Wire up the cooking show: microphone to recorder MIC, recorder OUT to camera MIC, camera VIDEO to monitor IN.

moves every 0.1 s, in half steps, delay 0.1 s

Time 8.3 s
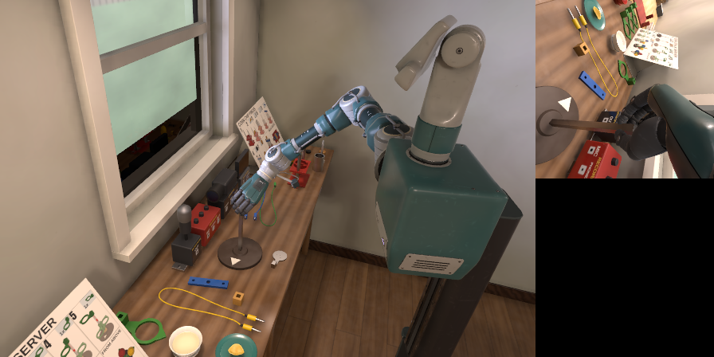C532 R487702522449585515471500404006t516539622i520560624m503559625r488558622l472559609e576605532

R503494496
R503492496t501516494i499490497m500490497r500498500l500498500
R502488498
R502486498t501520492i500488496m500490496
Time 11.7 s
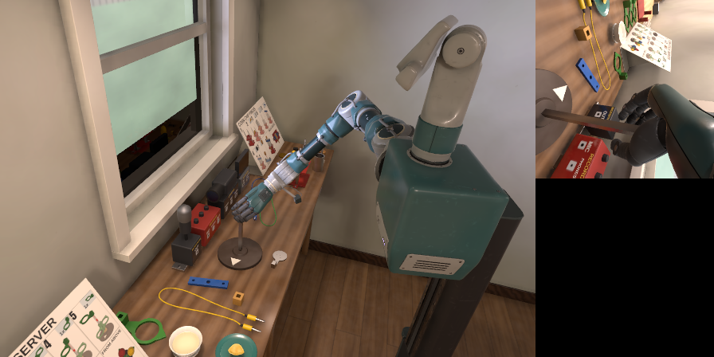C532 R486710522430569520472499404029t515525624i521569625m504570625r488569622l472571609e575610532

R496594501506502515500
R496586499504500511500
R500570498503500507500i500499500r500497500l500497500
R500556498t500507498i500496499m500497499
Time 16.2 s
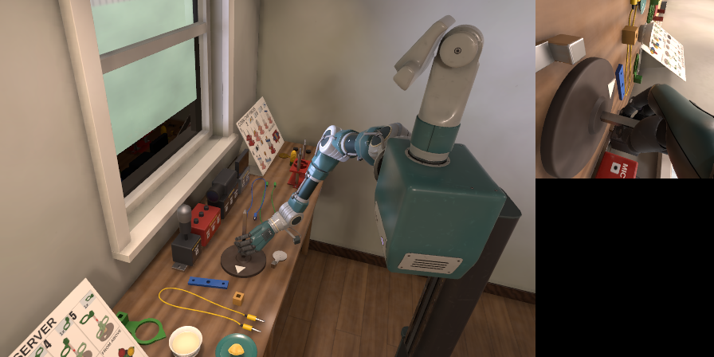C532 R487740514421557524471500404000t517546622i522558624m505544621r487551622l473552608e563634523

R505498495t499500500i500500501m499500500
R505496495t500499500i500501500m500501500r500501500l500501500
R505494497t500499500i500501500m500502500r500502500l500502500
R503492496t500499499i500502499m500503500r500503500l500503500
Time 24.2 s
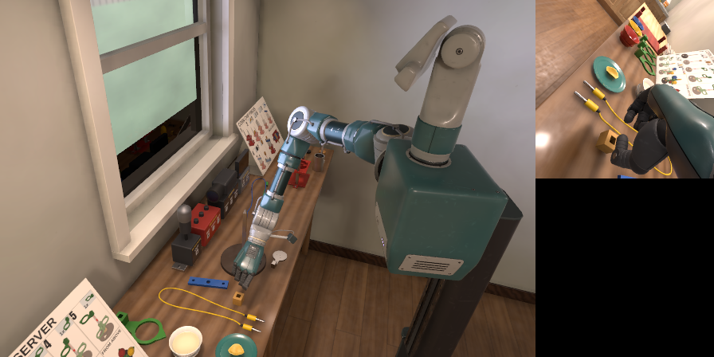C532 R493734462484598492472487405009t517528605i518560606m506543573r490540565l479539559e533618517

R489530460484498463500t501508497i501493497m500500498r500500498l500500498e435532430
R489524468486496465500t501501500i500499500m500501500r500500499l499500500e448536434
R491518478485498467500t500500501i499503501m500500501r500500501e465540445
R494514485487498471500r500500501l500500501e481542458
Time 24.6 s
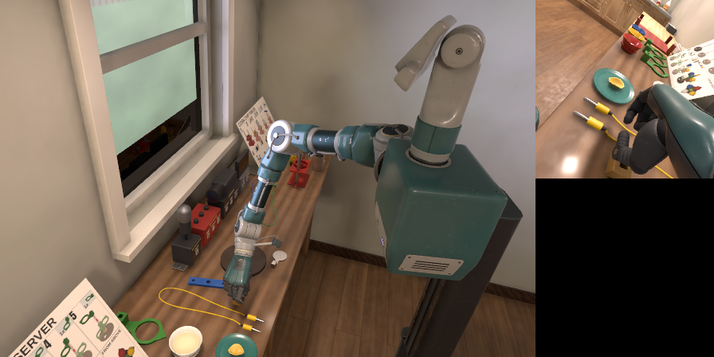C532 R491740454508598480471484406004t518532604i519559606m506543573r490540565l479539559e520623503

R495510491490498476500e491538468
R497508491493498483500e496534475
R501504496496500489500
hold
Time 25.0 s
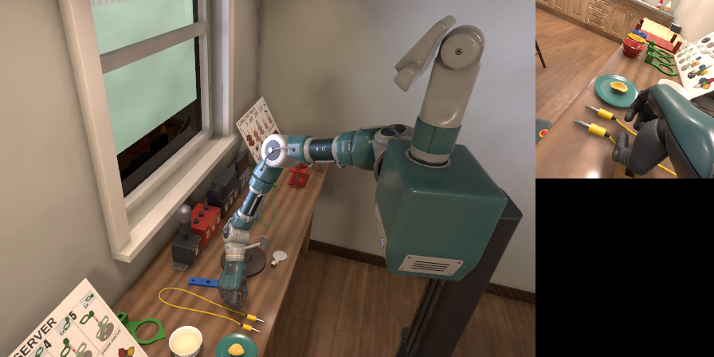C532 R490743451525593473469481407008t517530606i518563607m506543574r490540566l479539560e517630496

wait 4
R500500498
hold
hold
hold
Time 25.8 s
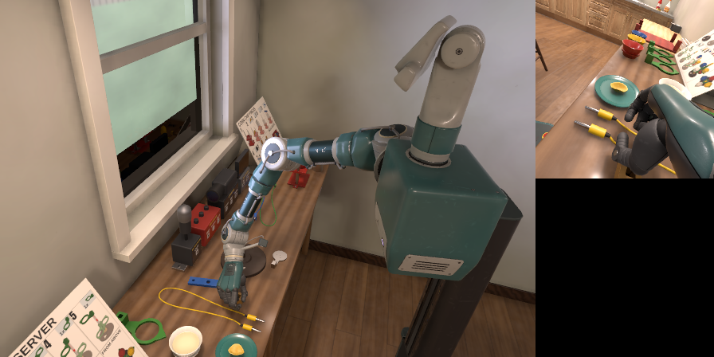C532 R490743451527592472469481407008t517530606i518563607m506543574r490540566l479539560e517631495

R509514493
R516528489500498500500e513534494
R521536485500496500500e519544493
R516532489e521542493
R512528492e516536490
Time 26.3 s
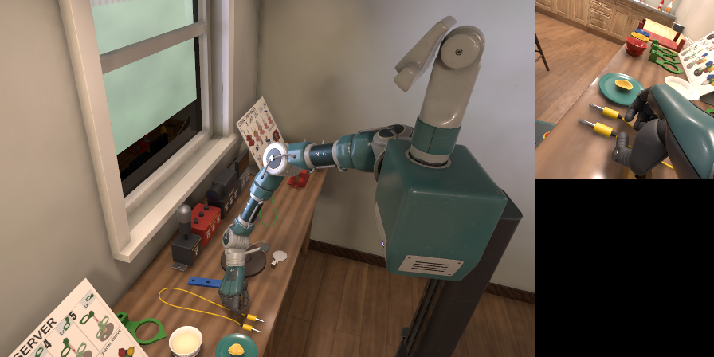C532 R492748450527592472470481407008t517530606i518563607m506543574r490540566l479539560e519636495

R507524495e512530488
R503520496e510528488
R503518496e510524489
Re507518493
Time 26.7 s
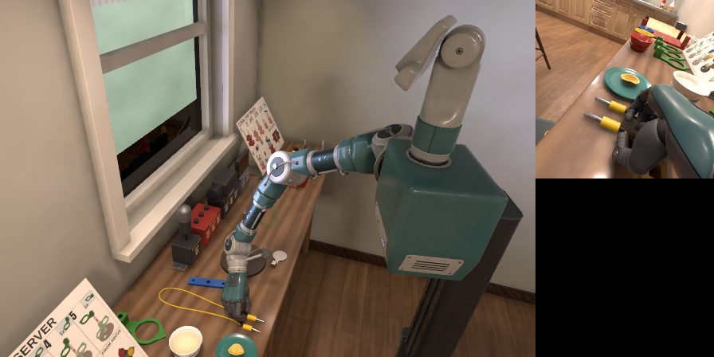C532 R494753449527592473470481406008t517530606i518563607m506543574r490540566l479539560e522642493

hold
hold
R502502498
Rt500499501
hold
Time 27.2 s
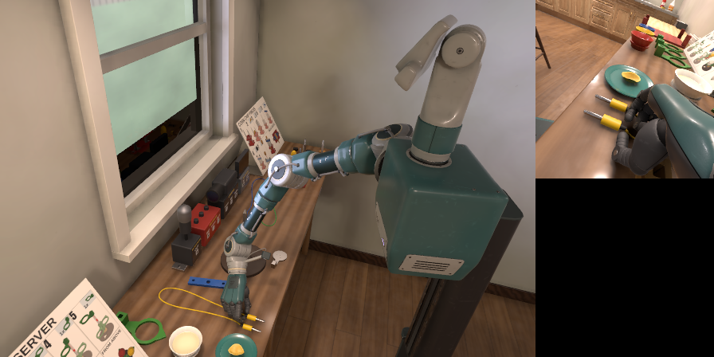C532 R494754449527592473470481406008t518530606i518563607m506543574r490540566l479539560e522644492

R505500495
Rt499505500i500495500
hold
Ri501495500
Ri501495500
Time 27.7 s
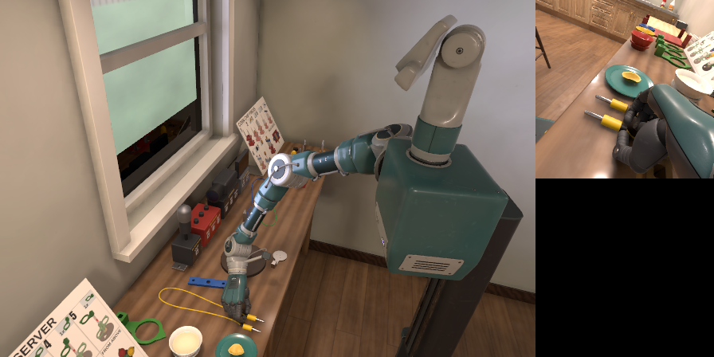C532 R494754448527592473470481406003t518534606i518560608m506543574r490540566l479539560e522644492

Rt500502500i501495500
Rt500502500i500495500
Rt500503500i500495500
Rt500503500i499500500
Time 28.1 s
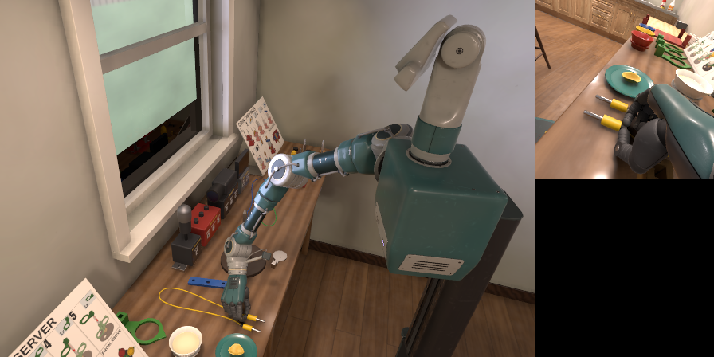C532 R494754448527592473470481406000t518536606i519554608m506543574r490540566l479539560e522644492

Rt500501499i500498499
Rt500504497i501495497m500500497r500500497l501501498
Re504506501
R500498498m500500497r500500497l501500497
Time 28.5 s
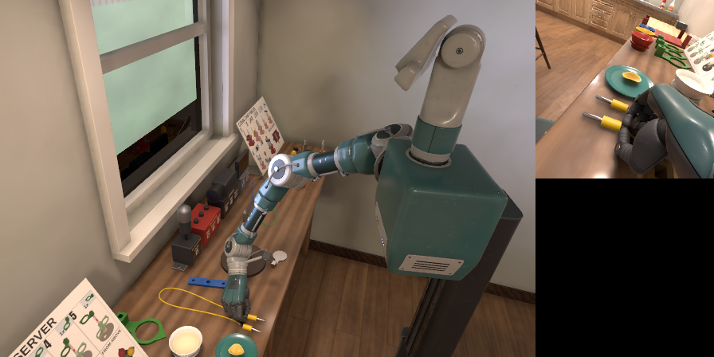C532 R494754448527592473470481406000t517536606i519553608m506543573r490540564l479539558e522644492

R500494498t501504498m500500497r500500497l500500498e507504507
R502490498m500500497r500500497l500500498e507500509
R503484496m500500497r500500497l500500498e508494515
R502478498e505488517
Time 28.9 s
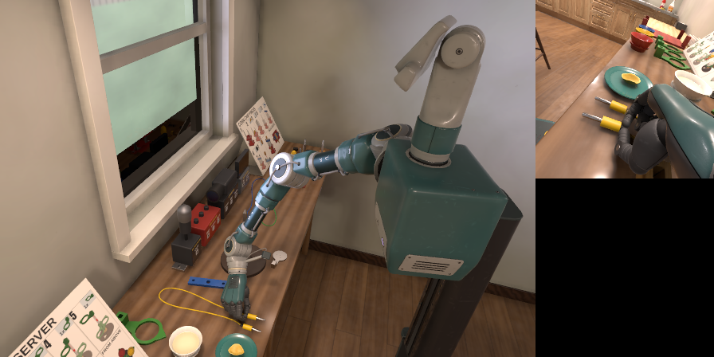C532 R494753448527592472470481406000t517536606i519553608m507543569r490540561l479540556e524644494

R500472498m500500497r500501498l500501498e505484521
R500468498500498500500e505478521
R500472498
R502484498m500501498r499501499l500501499
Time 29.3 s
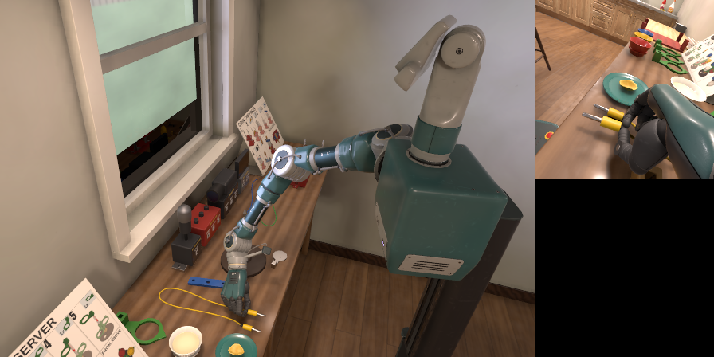C532 R494748448527592473471481406000t517536606i519553608m507544566r490541559l479541553e525640498

hold
hold
hold
R500474498502488500500
R500450500504476501500e486464510
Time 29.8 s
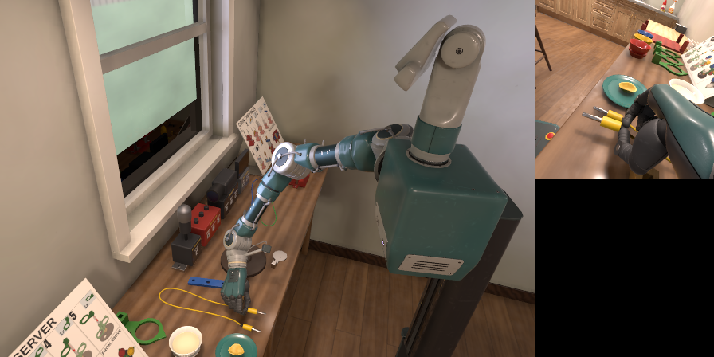C532 R494747448528592473471481406000t517536606i519553608m507545564r490541558l478541553e525639499

R497432504506466501500e484454513
R499432506508462499500e482456509
R497438508508460499500e480464501
R497450506508458499500e477472490
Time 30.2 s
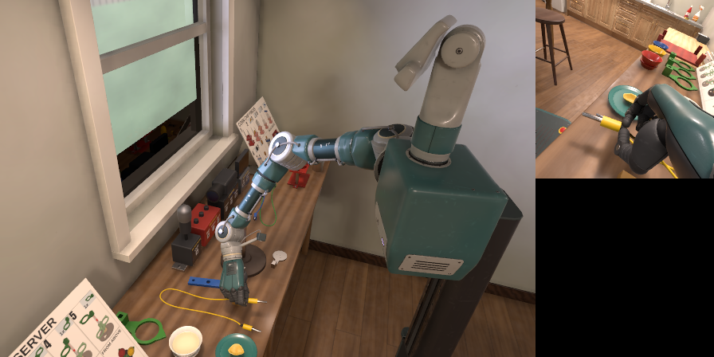C532 R494736450532593482490484402000t518536606i519553608m507545564r490541558l478541553e522630502

R497464506506458501500e477482482
R495470505506458503500e479490480
R495474507506460503500e479492478
R495474505506460503500
